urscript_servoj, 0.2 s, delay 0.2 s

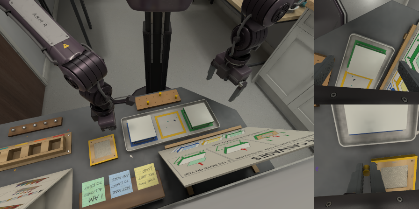R joints 87 34 -112 88 -66 -2 39, 498 -178 870, 0 0 -100, 97 25 0, 10. L joints 106 56 -116 122 -74 0 94, 391 228 971, 0 0 -100, 87 50 0, 110. Torso joints 792. Base. Camera 772 -25 1415, -56 3 -83, 2 100 2
servoj([1.5183, 0.6010, -1.9567, 1.5317, -1.1543, -0.0272, 0.6757]) # right
rq_move(231) # right
servoj([1.8425, 0.9858, -2.0273, 2.1364, -1.2952, -0.0023, 1.6376]) # left
rq_move(0) # left
set_torso([0.792])
set_base([0.000, 0.000, 0.0000])

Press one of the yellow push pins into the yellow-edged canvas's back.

servoj([1.4992, 0.5612, -1.9898, 1.3992, -1.1090, 0.0106, 0.5972]) # right
rq_move(254) # right
servoj([1.8443, 0.9870, -2.0265, 2.1396, -1.2971, -0.0011, 1.6393]) # left
set_torso([0.791])
set_base([0.000, 0.000, 0.0001])
